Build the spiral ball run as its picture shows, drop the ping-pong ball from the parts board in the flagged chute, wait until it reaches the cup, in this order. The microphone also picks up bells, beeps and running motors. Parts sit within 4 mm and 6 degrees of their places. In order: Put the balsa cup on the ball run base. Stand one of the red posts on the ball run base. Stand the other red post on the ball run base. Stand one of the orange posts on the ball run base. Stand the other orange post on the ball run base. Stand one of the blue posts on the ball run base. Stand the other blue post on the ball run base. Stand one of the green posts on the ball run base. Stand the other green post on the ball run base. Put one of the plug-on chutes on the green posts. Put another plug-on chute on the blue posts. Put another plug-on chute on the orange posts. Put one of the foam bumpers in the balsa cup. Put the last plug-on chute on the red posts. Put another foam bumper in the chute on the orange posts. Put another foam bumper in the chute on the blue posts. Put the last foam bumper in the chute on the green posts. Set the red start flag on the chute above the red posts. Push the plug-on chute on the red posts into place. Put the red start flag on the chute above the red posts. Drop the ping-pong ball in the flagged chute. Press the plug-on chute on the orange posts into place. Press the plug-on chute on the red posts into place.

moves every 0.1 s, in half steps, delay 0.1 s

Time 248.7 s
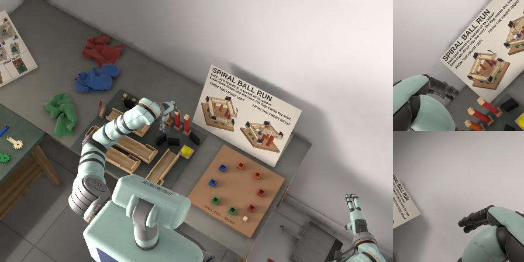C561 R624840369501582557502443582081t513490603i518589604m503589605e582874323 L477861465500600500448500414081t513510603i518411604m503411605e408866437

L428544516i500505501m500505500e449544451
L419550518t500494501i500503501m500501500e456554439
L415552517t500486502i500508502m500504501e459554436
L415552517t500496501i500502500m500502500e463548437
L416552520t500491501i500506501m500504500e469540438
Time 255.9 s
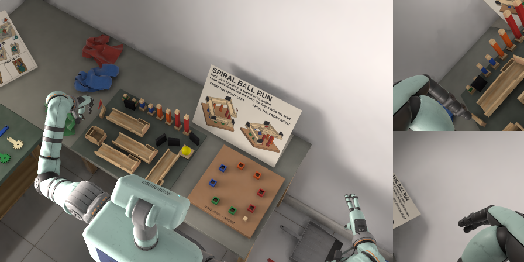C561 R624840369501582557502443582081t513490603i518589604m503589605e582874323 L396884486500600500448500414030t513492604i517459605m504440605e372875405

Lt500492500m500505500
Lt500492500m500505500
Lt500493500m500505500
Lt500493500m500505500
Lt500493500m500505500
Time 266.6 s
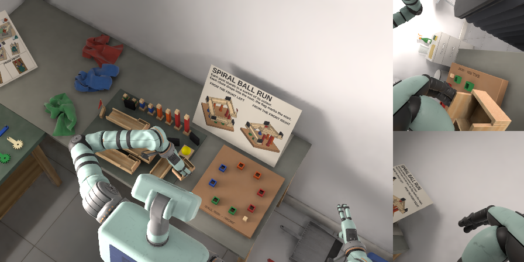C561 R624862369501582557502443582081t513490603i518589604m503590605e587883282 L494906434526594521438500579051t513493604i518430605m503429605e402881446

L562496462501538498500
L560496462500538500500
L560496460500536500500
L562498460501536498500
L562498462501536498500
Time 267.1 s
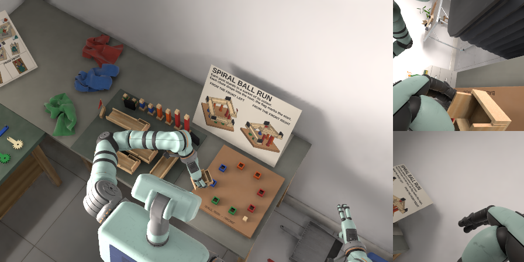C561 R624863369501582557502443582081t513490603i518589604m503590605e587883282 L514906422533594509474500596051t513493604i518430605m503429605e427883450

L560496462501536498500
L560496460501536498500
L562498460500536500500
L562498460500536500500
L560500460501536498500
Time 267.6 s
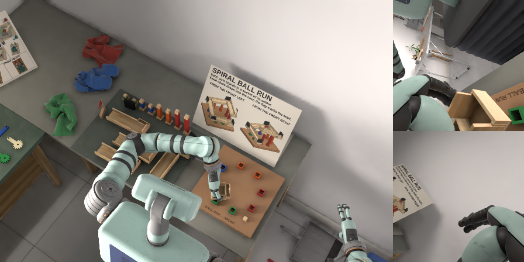C561 R624862369501582557502443582081t513490603i518589604m503590605e587883282 L530906412533594498506500600051t513493604i518430605m503429605e453880447

L560502460501536498500
L562506460501536498500
L562510460501536498500
L560520460501536498500
L555532463501532498500
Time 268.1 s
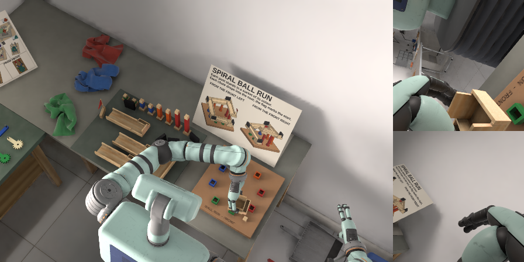C561 R624862369501582557502443582081t513490603i518589604m503590605e587883282 L548909400531594485541501591051t513493604i518430605m503429605e478875433

L535542476501520498500
L513544489502508499500
L501528498502502499500
hold
hold
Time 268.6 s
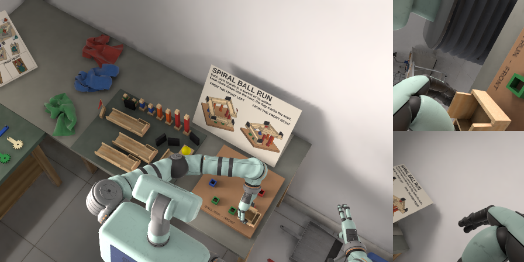C561 R624862369501582557502443582081t513490603i518589604m503590605e587883282 L555919395528594481553501585051t513493604i518430605m503429605e485876424

hold
hold
hold
hold
L496496501
hold
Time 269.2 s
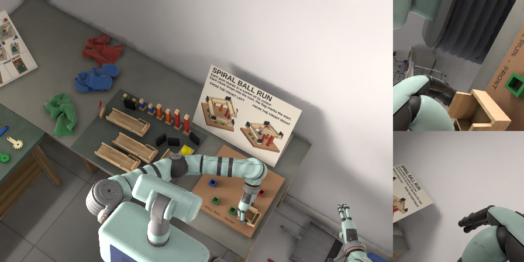C561 R624862369501582557502443582081t513490603i518589604m503590605e587883282 L555919395529594482553500585051t513493604i518430605m503429605e485876424

L496496499
hold
hold
L498500501495500497500t500482498i498511499m501506499
L497502505489502495500
L495502503490502497500
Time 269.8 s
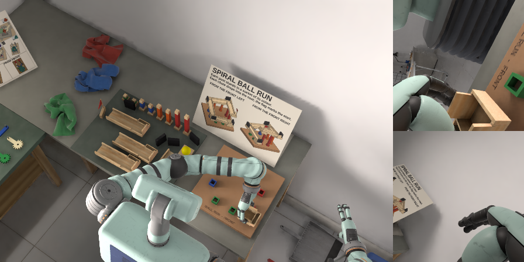C561 R624862369501582557502443582081t513490603i518589604m503590605e587883282 L555919396530593478554503584051t512493604i517430605m504429605e484878424

L496502499
L498506499
L498510499
L496512499e502500499
L494514498e501498502
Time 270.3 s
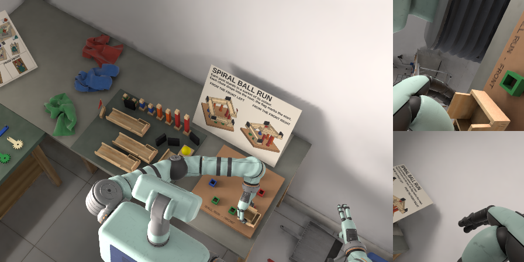C561 R624862369501582557502443582081t513490603i518589604m503590605e587883282 L555922396530592476554504584051t511493604i516430605m504429605e484878424

Le502500499
L498500501
hold
R496496499
Lt501487499i501509499m500504499
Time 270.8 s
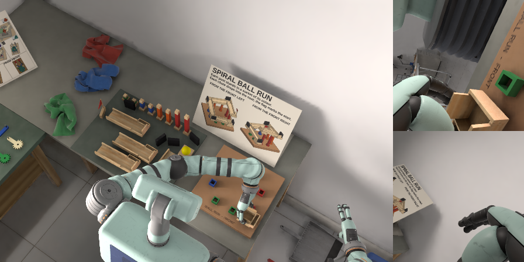C561 R624862369501582557502443582081t513490603i518589604m503590605e587883282 L554924396530592476554505584051t512493604i516429605m504429605e484878424

Lt500496500i500503500m500502500
L498494499t500501500i500499500m500499500
Lt500501500m500499500
L496494499t500502500i500498500m500498500
L496494499t500502500i500498500m500498500
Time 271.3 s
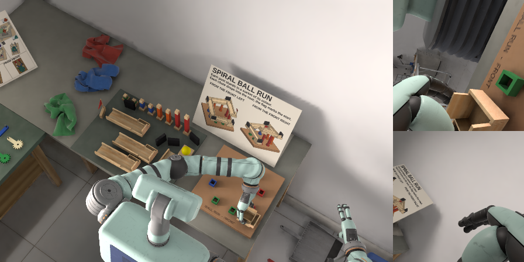C561 R624862369501582557502443582081t513490603i518589604m503590605e587883282 L554923396530592476554504584055t512495604i516427605m504427605e484878424

L496490499t500506500i500494500m500495500
L496478499t500507500i500493500m500493500
L496464499i501494500
L498458499t501503500
L498458499
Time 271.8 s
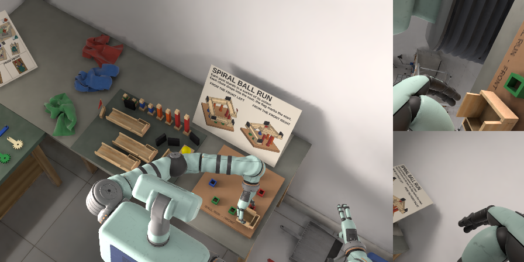C561 R624862369501582557502443582081t513490603i518589604m503590605e587883282 L554917396530592476554504584070t512502604i517420605m504420605e484875426

L496472499
hold
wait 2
Lm499500500
Lt500502500i499497500m499510499
Lt500505500i497494500m500533485
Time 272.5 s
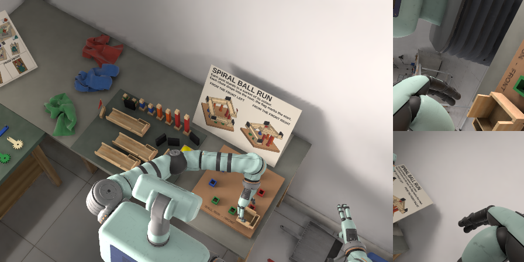C561 R624862369501582557502443582081t513490603i518589604m503590605e587883282 L554914396530592476554504584070t513503604i517419605m503422605e484874427

Lt500507499i496493499m501539469
Lt500506499i496495499m502532464
Lm501514473
hold
Lm500502494
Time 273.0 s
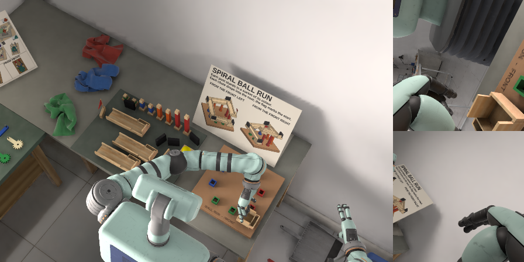C561 R624862369501582557502443582081t513490603i518589604m503590605e587883282 L554914396530592476554504584060t513510603i513412604m505463567e484874427

Lm500500496
L488494513502492501500t500495501i500506501
L470488542503480503500t500490501i500511501
L457482563503472505500t500488501i500512501
L450482572502466507500t500487500i500508499
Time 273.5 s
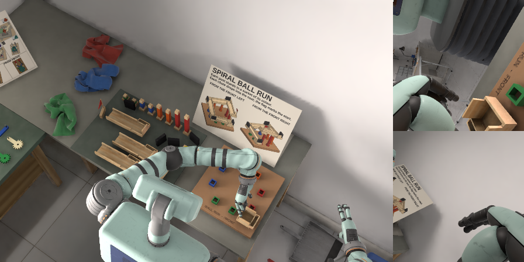C561 R624862369501582557502443582081t513490603i518589604m503590605e587883282 L549912404531593482542503591046t513502605i513423606m505463563e476875435

L450482574504464509500t500489500i500507499
L450482574504466509500t500488500i500510500
L449482576502466509500t500488500i500511500
L451482576499464510500t500496500i500504500m500500499
L449482576499464510500t500501500i500501500m500501500
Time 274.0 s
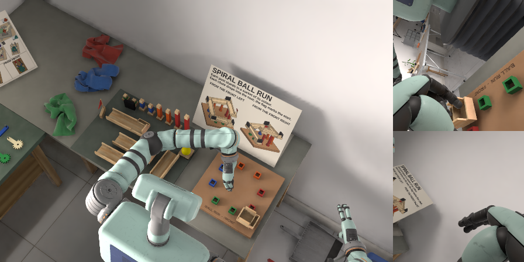C561 R624862369501582557502443582081t513490603i518589604m503590605e587883282 L535907428526596496504503600024t513486605i513435605m505463562e457873448

L449482576501466511500t500498500i500503500
L451480576502466509500
L451480576500464508500t500496500
L451482576497464510500t500494499i500507499m500499499
L451482576497464510500t500499500i500501500m500499500
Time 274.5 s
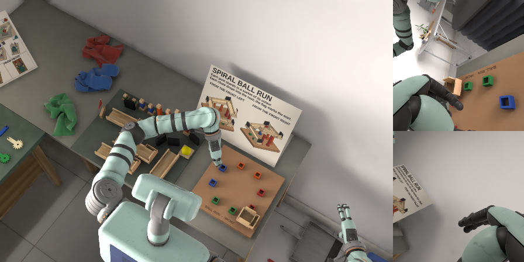C561 R624862369501582557502443582081t513490603i518589604m503590605e587883282 L523903448519598503473503596020t513483605i513439605m505464562e441868454

L451482576497464510500
L451482576498466508500t500501500e463472509
L451482578498466508500
L449482578497464510500
L449484576496464509500
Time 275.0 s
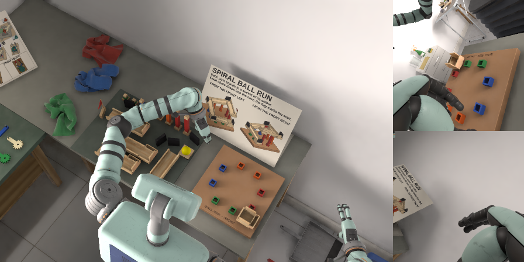C561 R624862369501582557502443582081t513490603i518589604m503590605e587883282 L510899471509600504442501581019t513483604i513439606m505463562e430862457

L451486576496464507500
L451488578496464507500
L451492578494464507500
L456504567497468505500
L464520552497476503500
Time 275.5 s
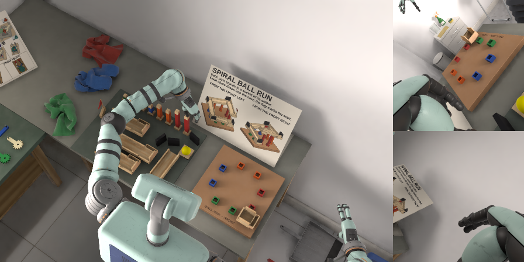C561 R624862369501582557502443582081t513490603i518589604m503590605e587883282 L497898492501600501418501557019t513483604i513439606m505463562e427858457

L476522535499484502500
L490510514
hold
L499498498500500500500
L497498497
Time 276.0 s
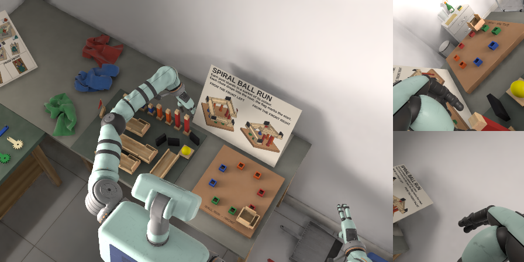C561 R624862369501582557502443582081t513490603i518589604m503590605e587883282 L494901497500600500414500551019t513483604i513439606m505463562e427859457

hold
L499502498t500495500i500506500
L500510494
L500516494500502500500i500506500
L497518495t500496500i500506499
L497518497t500497500i500506500
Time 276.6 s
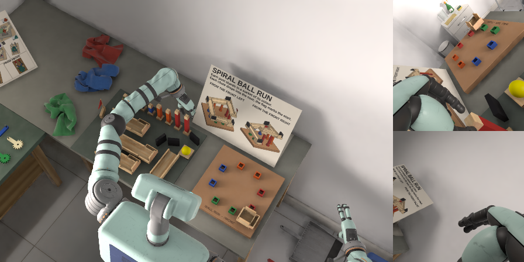C561 R624862369501582557502443582081t513490603i518589604m503590605e587883282 L494904496500600500415500552012t513478604i513444606m505463562e427861457

L498512499t499497500i500506500
L498506499t499496500i500505500
Lt500496500i501506500
Lt501497499i501504498
Lt501492498i501509497m500500498
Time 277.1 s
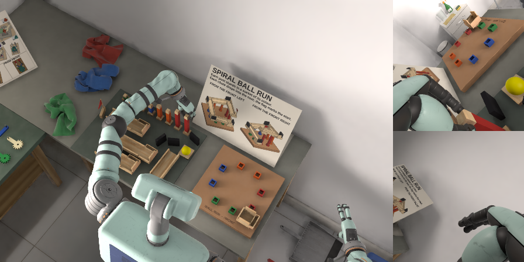C561 R624862369501582557502443582081t513490603i518589604m503590605e587883282 L494907496500600500415500552007t512476605i513450606m505463562e427863457

Lt501487496i502513494m500500497
hold
L499478496t501486496i502513495m500500497
L500444494t502486496
L509424482m500500497
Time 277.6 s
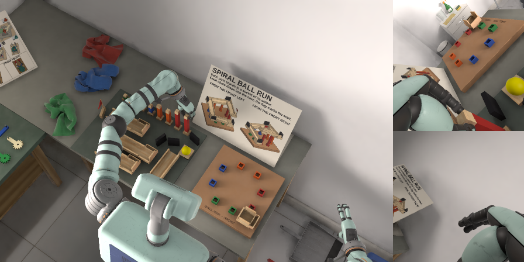C561 R624862369501582557502443582081t513490603i518589604m503590605e587883282 L494904496500600500415500552006t512475604i513452605m505463559e427860457

L527422461e500460506
L542432443
L552448427m500500498
L558466420
L561480417
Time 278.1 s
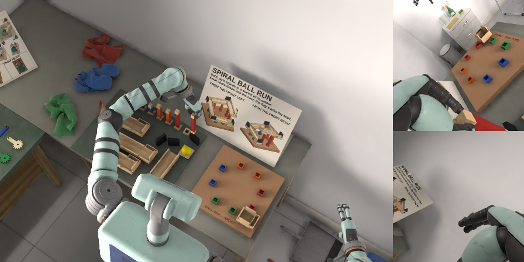C561 R624862369501582557502443582081t513490603i518589604m503590605e587883282 L505886482500600500415500552005t513475604i513452605m505463556e426853458

L562488415m500500498
L562492415
L562496415
L561496417m500500498
L561496417
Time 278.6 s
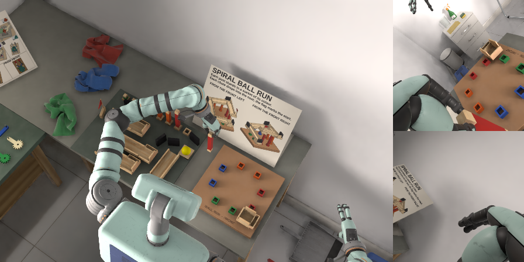C561 R624862369501582557502443582081t513490603i518589604m503590605e587883282 L522885458500600500415500552006t513475604i513452605m505463554e435853457

L561498417
L561496417e560492491
L562496415500502500500
L562498415
L561500417
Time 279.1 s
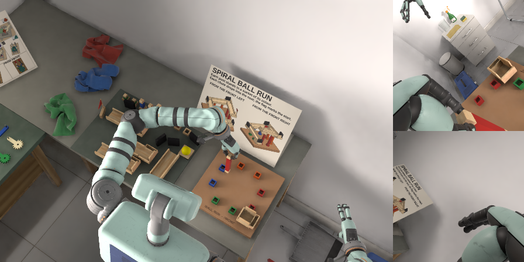C561 R624862369501582557502443582081t513490603i518589604m503590605e587883282 L540885434499600500415499553006t513475604i513452605m505462553e452851454

L561502417
L559506416
L556514422
L552524429
L538534448
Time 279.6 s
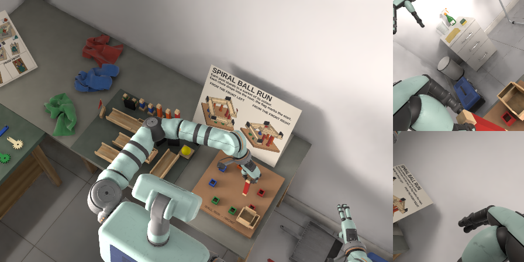C561 R624862369501582557502443582081t513490603i518589604m503590605e587883282 L557888412499600500415499553006t513475604i513452605m505463553e471851445

L518542472
L503536488
L499516498
L498500501501500498500
hold
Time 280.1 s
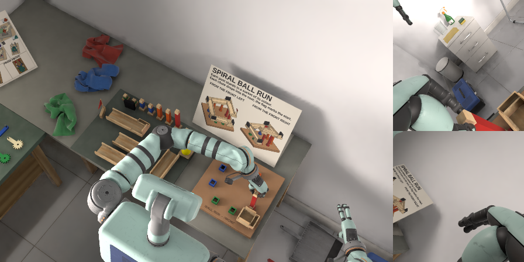C561 R624862369501582557502443582081t513490603i518589604m503590605e587883282 L561896406499600500415500553006t513475604i513452605m505463553e473856443

hold
L497500497501498498500
L495502497501496498500
L497506497500496500500
L498510499t502485495i502512496
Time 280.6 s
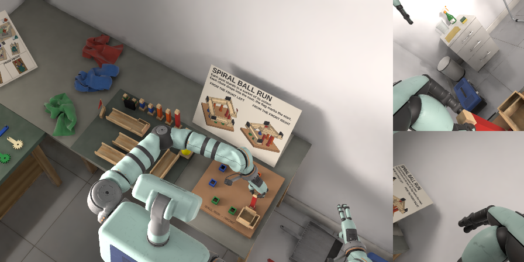C561 R624862369501582557502443582081t513490603i518589604m503590605e587883282 L561897406500600500414500551006t513475604i513452605m505462553e473856443

L498514499
L496514499
L496512501
L494510500499500498500
L494506498
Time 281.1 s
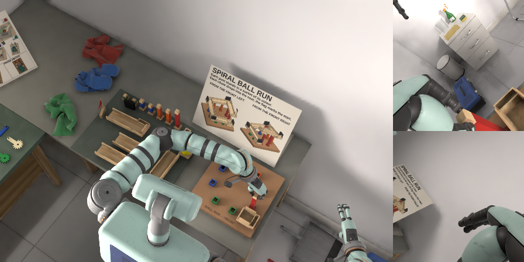C561 R624862369501582557502443582081t513490603i518589604m503590605e587883282 L561902406501600499414501551005t513474604i513451606m505463553e472859443

Lt502487496i502514495
hold
L498496499
Lt502490497i502510496
Lt500497499i500503499
Lt500501500i500499500
L498494499t500501500i500499500
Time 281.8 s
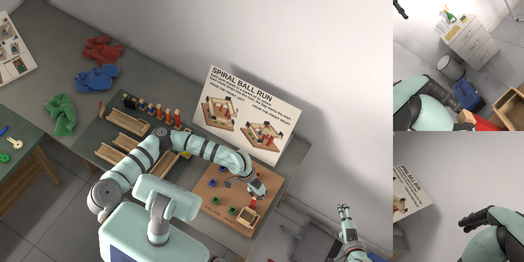C561 R624862369501582557502443582081t513490603i518589604m503590605e587883282 L561902406501600499414501551007t513475604i513450606m505463553e472860443

L498492499t500501500i500498500
L496492499t500502500i500498500
L496488501t500506500i499493500m500500501
L490464508500496500500t500509500i500489500m500500502
L478440519500490500500t500506500i500491500m500501506
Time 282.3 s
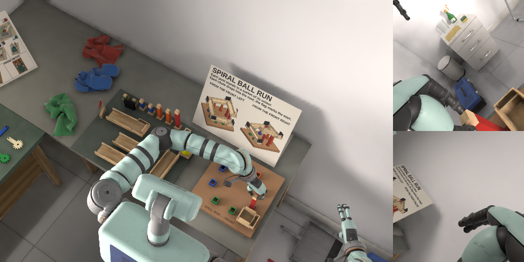C561 R624863369501582557502443582081t513490603i518589604m503590605e587883282 L560898407501600499413501550015t513481604i513443606m505463553e471857444

L457446545500478500500t500502500m500501504
L441466569500468500500m500500505
L432480579500464500500m500500505e422472538
L429490581499462502500
L432496579499462502500
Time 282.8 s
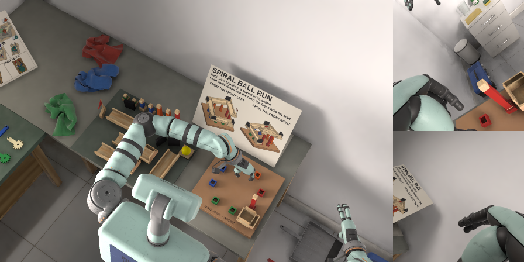C561 R624862369501582557502443582081t513490603i518589604m503590605e587883282 L545890425501600500403501523020t513483604i513438606m505464561e452848454

L432500579499464502500
L432502579499462502500
L432502579499462502500
L432502579499464502500
L432502579502464501500
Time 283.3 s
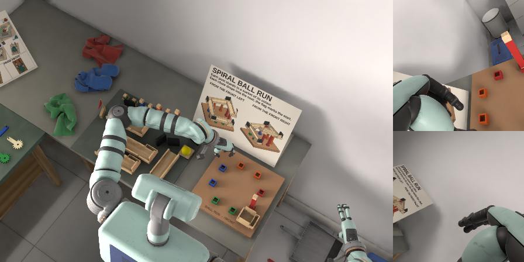C561 R624862369501582557502443582081t513490603i518589604m503590605e587883282 L528891448501600500401501487020t513483604i513438606m505464562e431846458

L432502579502462501500
L432502577499462502500
L432502577499462502500
L432502579500462500500
L432500579500462500500
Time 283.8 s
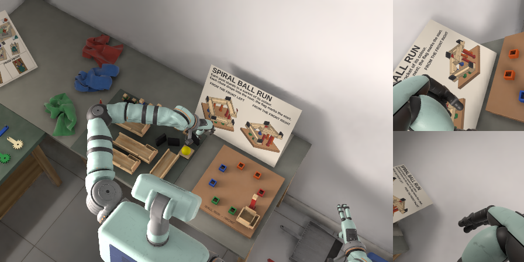C561 R624862369501582557502443582081t513490603i518589604m503590605e587883282 L509892471501600500412500452020t513483604i513438606m505464562e414844456

L432502579501462502500
L432504579501462502500
L434506578500464500500
L434512578500464500500
L435518574502464501500
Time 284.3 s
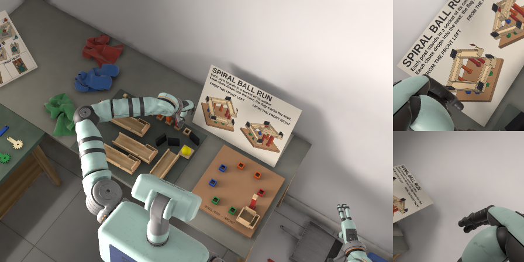C561 R624862369501582557502443582081t513490603i518589604m503590605e587883282 L491894493500600499435499424020t513483604i513438606m505464562e405843454

L450528557502472501500
L465534538502480501500
L480522520
hold
hold
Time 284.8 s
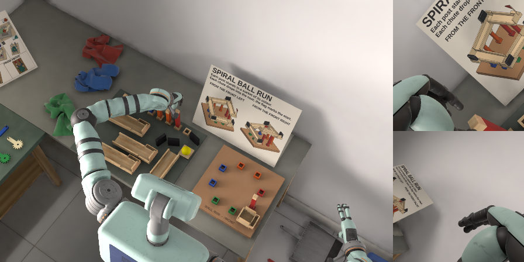C561 R624862369501582557502443582081t513490603i518589604m503590605e587883282 L483901503500600500448500415020t513483604i513438606m505464562e403846453

hold
hold
hold
L501498498
hold
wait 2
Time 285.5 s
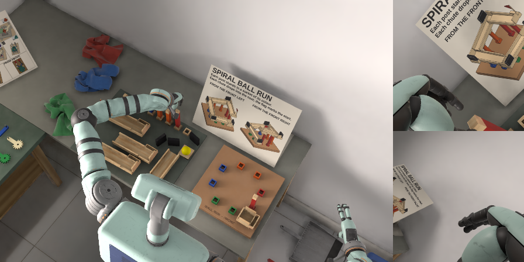C561 R624862369501582557502443582081t513490603i518589604m503590605e587883282 L484901503500600500448500415020t513483604i513438606m505464562e403846453

L499506498t500495500i500506499e504498501
L497516497500502500500
L497518497i500506500
L498518499t500496500i500504500
L498514499i500504500
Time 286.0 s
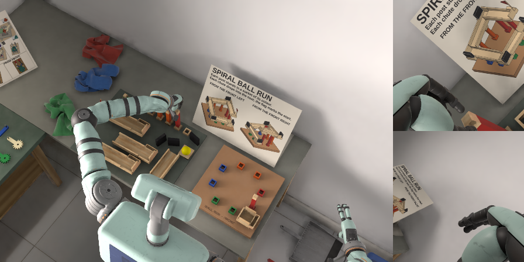C561 R624862369501582557502443582081t513490603i518589604m503590605e587883282 L483905503500600500447500415012t513478604i513444605m505464562e403847454

L499510498t500496500i500505500
Lt499496500
Li500504500
Lt499496500i500505500
Lt501496499i501505499
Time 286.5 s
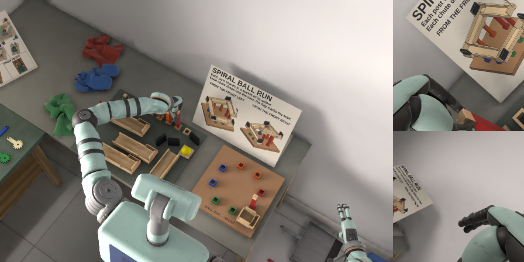C561 R624862369501582557502443582081t513490603i518589604m503590605e587883282 L483907503500600500447500415006t512474605i513448606m505464562e404848454

Lt501491497i501509496m500500498
L498492499t502487495i502513494m500500497
L501462496i502512495
L509430490t501486496i502512496m500500497
L531424469m500500497
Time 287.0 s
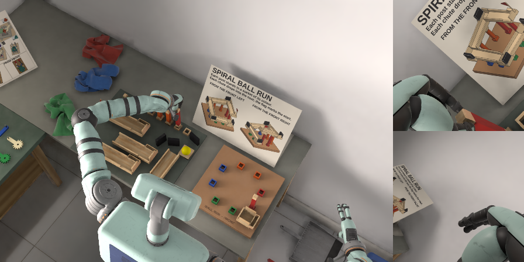C561 R624862369501582557502443582081t513490603i518589604m503590605e587883282 L484899502500600500447500415004t513473604i513450605m505463559e403845453

L552432450
L568450439
L575468433i502513495m500500497
L581478428
L581484428e576486511
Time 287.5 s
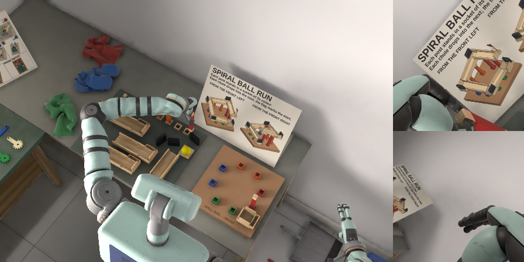C561 R624862369501582557502443582081t513490603i518589604m503590605e587883282 L503887485500600500447500415004t513473604i513450605m505463555e416840456

L579490428m500499498
L579494428
L579494428
L579494428
L579494428
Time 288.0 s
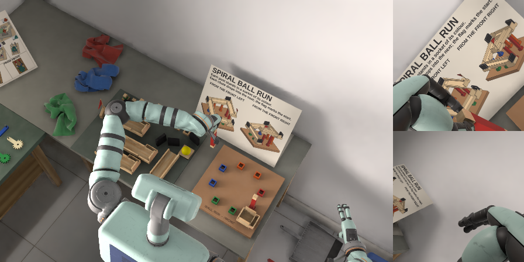C561 R624862369501582557502443582081t513490603i518589604m503590605e587883282 L526886465500600500447500415005t513473604i513450605m505462553e439837456

L579494428
L579494428
L577494427
L577494427
L578496430
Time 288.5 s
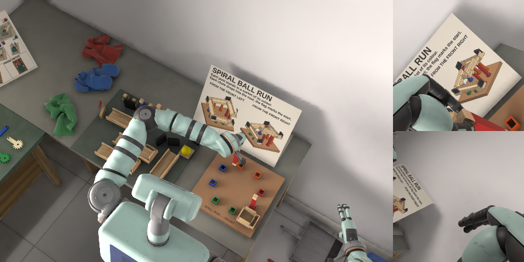C561 R624862369501582557502443582081t513490603i518589604m503590605e587883282 L549885444499600500447499415005t513473604i513450605m505462553e465835447

L578502430
L576506429
L571516434
L561526441
L539538463
